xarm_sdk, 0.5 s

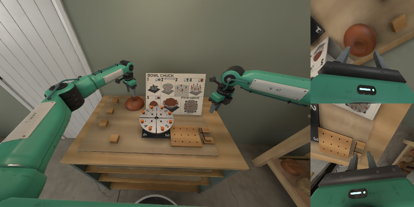R 564 -314 188, 1 0 -100, 48 -88 0, 29. L 788 210 129, -1 0 -100, 70 71 -1, 74. Base. Camera 141 2 603, 75 3 -67, 3 -100 0
right.set_servo_cartesian([564.4, -313.6, 188.3, 180.0, -0.7, 28.9])
right.set_gripper_position(221)
left.set_servo_cartesian([788.5, 210.4, 129.5, -179.6, -0.2, 135.5])
left.set_gripper_position(574)
base.move(0.0, 0.0, 0.0)

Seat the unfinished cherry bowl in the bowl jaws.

right.set_servo_cartesian([564.3, -313.6, 188.2, 180.0, -0.7, 28.9])
left.set_servo_cartesian([788.0, 206.4, 119.0, -179.6, -0.2, 135.5])
base.move(0.0, 0.2, 0.0)
